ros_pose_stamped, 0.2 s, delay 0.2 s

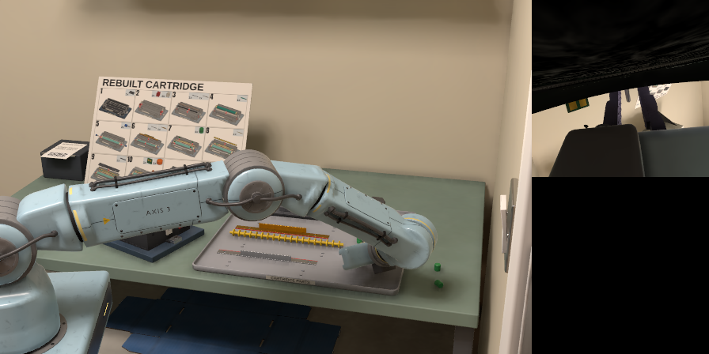R 682 279 804, -33 77 -55, -92 -39 0, 22. Base. Camera 447 -1078 1529, 3 93 -37, 100 -4 -2
pose: {position: {x: 0.6818, y: 0.2789, z: 0.8037}, orientation: {x: -0.734, y: 0.484, z: 0.398, w: 0.262}}
gripper: {position: 0.0217}
base: {forward: 0.0000, left: 0.0000, turn_left: 0.000}

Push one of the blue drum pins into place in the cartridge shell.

pose: {position: {x: 0.6810, y: 0.2781, z: 0.8003}, orientation: {x: -0.733, y: 0.486, z: 0.397, w: 0.263}}
base: {forward: 0.0000, left: 0.0001, turn_left: 0.000}
